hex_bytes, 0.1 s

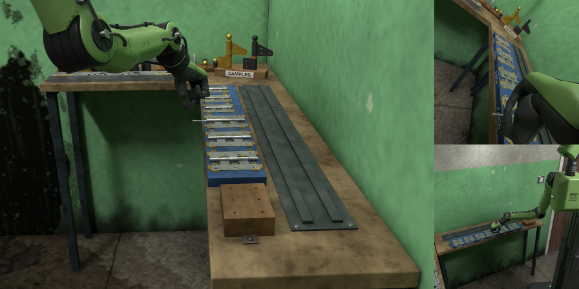R -59 346 1111, 16 99 -4, 44 -3 90, 0, tips 17 40 106, 20 51 108, 6 44 68, -10 41 61. Base. Camera 406, 0 37 93, 100 0 0

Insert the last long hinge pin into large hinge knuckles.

8158107F17967246A0FFF800800800800800800800800800800800800800800800
